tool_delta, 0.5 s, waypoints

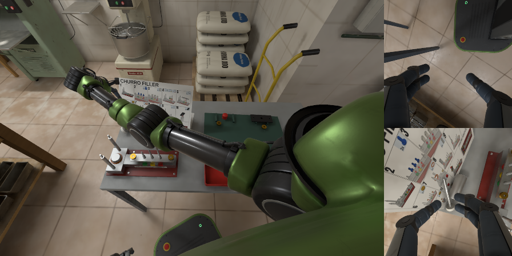R -354 573 564, 32 94 12, 31 1 -95, 24, tips 0 -21 146, 12 20 147, -12 20 147. L -240 839 -80, -11 96 25, 38 27 -88, 70, tips 0 44 145, 12 -43 147, -12 -43 147. Base. Head -28 54. Camera 1632, 0 81 58, 100 0 0

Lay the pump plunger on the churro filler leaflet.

R489507601552503487500t500500500i500500500m500500500 L500500500500500500501t500500500i500500500m500500500
